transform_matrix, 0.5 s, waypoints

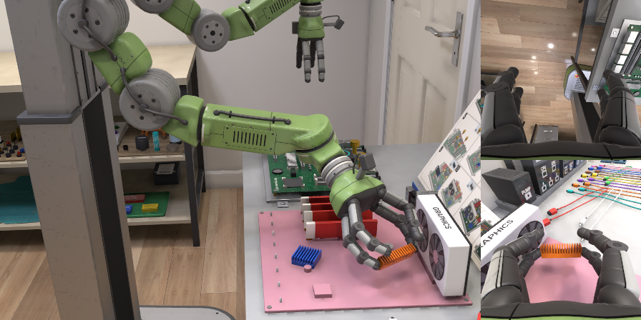R 542 -394 78, 50 -74 -46, -84 -55 -2, 51, tips 18 -33 147, 18 33 147, -18 40 147, -18 -40 147. L 435 356 169, 0 0 -100, 13 -99 0, 126, tips 18 74 147, 18 -74 147, -18 -74 147, -18 74 147. Base. Camera 368 -1186 588, -8 91 -41, 100 7 -4
right matrix: 0.233 -0.836 0.496 0.542 -0.395 -0.548 -0.738 -0.394 0.889 -0.024 -0.458 0.078; gripper: 0.051; thumb: 0.018 -0.033 0.147; index: 0.018 0.033 0.147; middle: -0.018 0.040 0.147; ring: -0.018 -0.040 0.147
left matrix: 0.991 0.132 -0.004 0.435 0.132 -0.991 -0.002 0.356 -0.004 0.001 -1.000 0.169; gripper: 0.126; thumb: 0.018 0.074 0.147; index: 0.018 -0.074 0.147; middle: -0.018 -0.074 0.147; ring: -0.018 0.074 0.147
base: 0.000 0.000 0.000

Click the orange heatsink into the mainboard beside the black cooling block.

right matrix: 0.228 -0.616 0.754 0.548 -0.204 -0.787 -0.582 -0.397 0.952 -0.021 -0.306 0.071; thumb: 0.018 -0.034 0.146; index: 0.018 0.033 0.146; middle: -0.018 -0.003 0.133; ring: -0.018 0.003 0.133
left matrix: 0.991 0.132 -0.004 0.435 0.132 -0.991 -0.002 0.356 -0.004 0.002 -1.000 0.169
